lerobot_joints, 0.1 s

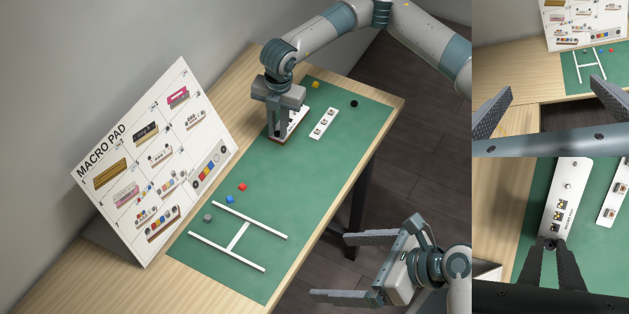R joints 89 66 -85 104 -90 93 157, 564 -436 36, 1 0 -100, -87 49 0, 20. L joints 89 50 -45 139 -102 88 48, 534 153 320, 69 -43 -58, -57 -82 -7, 128. Torso joints 566. Base. Camera 721 806 1423, -2 -64 -76, -100 8 -4
{"right_j1.pos": 88.7, "right_j2.pos": 66.0, "right_j3.pos": -85.5, "right_j4.pos": 104.3, "right_j5.pos": -89.9, "right_j6.pos": 92.8, "right_j7.pos": 157.4, "right_grip.pos": 16, "left_j1.pos": 88.9, "left_j2.pos": 50.4, "left_j3.pos": -44.9, "left_j4.pos": 138.7, "left_j5.pos": -102.1, "left_j6.pos": 88.2, "left_j7.pos": 48.2, "left_grip.pos": 100, "t1.pos": 565.9, "forward.pos": 0.0, "left.pos": 0.0, "turn_left.pos": 0.0}

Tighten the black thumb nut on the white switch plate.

{"right_j1.pos": 88.8, "right_j2.pos": 66.0, "right_j3.pos": -85.4, "right_j4.pos": 104.1, "right_j5.pos": -89.8, "right_j6.pos": 93.0, "right_j7.pos": 157.3, "right_grip.pos": 27, "left_j1.pos": 88.9, "left_j2.pos": 50.3, "left_j3.pos": -44.9, "left_j4.pos": 138.7, "left_j5.pos": -102.1, "left_j6.pos": 88.2, "left_j7.pos": 48.2, "left_grip.pos": 100, "t1.pos": 566.0, "forward.pos": -0.1, "left.pos": 0.0, "turn_left.pos": 0.0}
